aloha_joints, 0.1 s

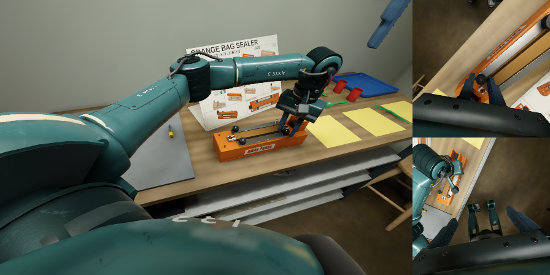R joints 149 14 -119 77 -34 97 -129, 411 -65 384, 0 0 -100, 0 -100 0, 110. L joints 88 10 -84 64 -95 95 -134, 554 40 88, 0 1 -100, 13 99 1, 29. Torso joints 328. Base. Head 34 46. Camera 96 46 438, 57 39 -72, 57 -82 0
[1.533, 0.182, -1.458, 1.113, -1.657, 1.653, -2.343, 0.26, 2.593, 0.249, -2.070, 1.340, -0.598, 1.696, -2.249, 1.00, 0.328, 0.000, 0.000, 0.000, 0.601, 0.800]

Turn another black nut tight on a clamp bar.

[1.504, 0.178, -1.413, 1.110, -1.698, 1.678, -1.877, 0.32, 2.592, 0.251, -2.071, 1.348, -0.599, 1.690, -2.247, 1.00, 0.330, 0.000, 0.000, 0.000, 0.600, 0.799]
